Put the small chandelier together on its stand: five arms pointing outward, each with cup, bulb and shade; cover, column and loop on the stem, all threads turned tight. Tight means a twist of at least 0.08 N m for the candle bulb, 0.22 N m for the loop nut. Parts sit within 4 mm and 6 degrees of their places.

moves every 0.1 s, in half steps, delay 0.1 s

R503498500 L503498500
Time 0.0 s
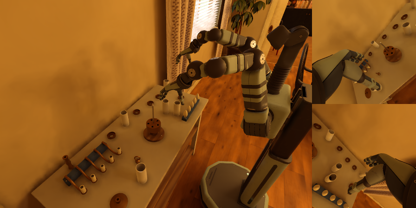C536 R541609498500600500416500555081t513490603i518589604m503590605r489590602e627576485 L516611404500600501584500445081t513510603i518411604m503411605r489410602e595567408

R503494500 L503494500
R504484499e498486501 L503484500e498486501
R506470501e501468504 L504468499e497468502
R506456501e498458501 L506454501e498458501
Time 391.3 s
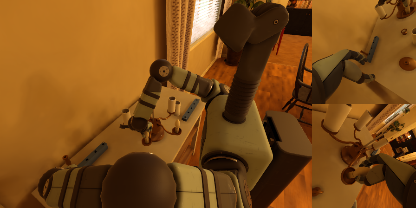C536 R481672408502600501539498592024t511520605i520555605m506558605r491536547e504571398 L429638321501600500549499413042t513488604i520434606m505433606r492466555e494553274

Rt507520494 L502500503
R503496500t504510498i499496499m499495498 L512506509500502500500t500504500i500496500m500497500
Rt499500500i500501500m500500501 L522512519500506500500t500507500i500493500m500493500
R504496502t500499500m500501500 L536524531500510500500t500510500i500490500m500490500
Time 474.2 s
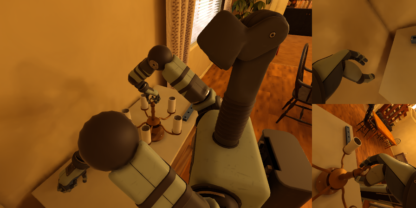C536 R490647450498600500594502534029t512519604i520560605m505560605r491537547e503557395 L427639321499600500587500549038t513486604i520436605m505435605r492466555e481551292

R502498499502392499500t501493500m501506500r500498506e509478428
R503498500500392500500t500497500r500499505
R502500499500392500500
R500498497501390502500r500500502
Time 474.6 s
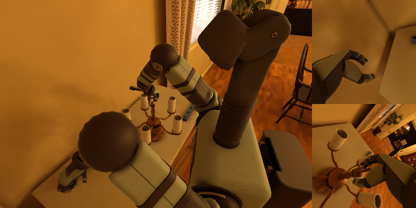C536 R490647450500600499542502591044t513511604i520567605m505568605r491534554e505551380 L427639321499600500587500549038t513486604i520436605m505435605r492466555e481550292

R500498497501390502500
R502498499501392502500
R500500500500390500500e549476569
R501500502500392500500e527496567
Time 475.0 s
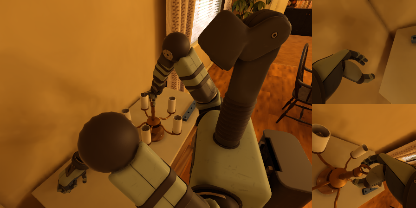C536 R490647449500600499464501593045t512511604i520567605m506568605r491534555e515544384 L427639321499600500587500549038t513486604i520436605m505435605r492466555e481551292

R501498502501394502500e512512573
R500496500501394502500e527514592
R500498497501390502500
R502498499500390503500
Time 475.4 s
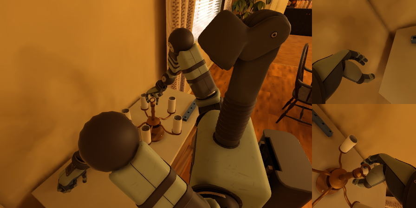C536 R490646450501600499409501541045t512511604i520567605m506568605r491534555e521544400 L427639321499600500587500549038t513486604i520436605m505435605r492466555e481551292

R503498498500390503500
R503498498501390502500
R500498497500390500500
R499498496500390500500
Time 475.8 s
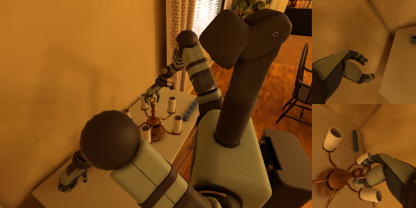C536 R490646450500600500407500462045t512511604i520567605m506568605r491534555e529551419 L428639322499600500587501549038t513486604i520436605m505435605r492466555e481551292

R501500494500392500500
R504500495500392500500e493560550
R503498498500390500500e497560547
R503498498501392502500e495554536
